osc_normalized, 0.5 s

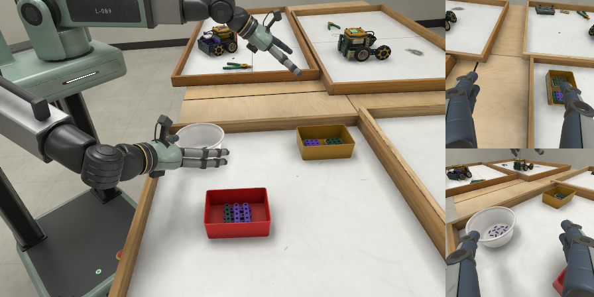R 568 216 117, -14 90 -41, 99 16 0, 126, tips 0 -75 146, 12 74 147, -12 74 147. L 550 603 197, 51 56 -65, 74 -67 0, 126, tips 0 75 145, 12 -74 146, -12 -74 147. Camera 1048 -123 524, -61 54 -58, 70 71 -8

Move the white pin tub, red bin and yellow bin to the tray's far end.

[0.270, -0.117, -0.004, -0.186, 0.019, -0.538, -1.00, 0.000, 0.000, 0.000, 0.000, 0.000, 0.000, 0.000, 0.000, 0.000, 0.000, 0.000, 0.000, 0.000, 0.000, 0.000, -1.00, 0.000, 0.000, 0.000, 0.000, 0.000, 0.000, 0.000, 0.000, 0.000]
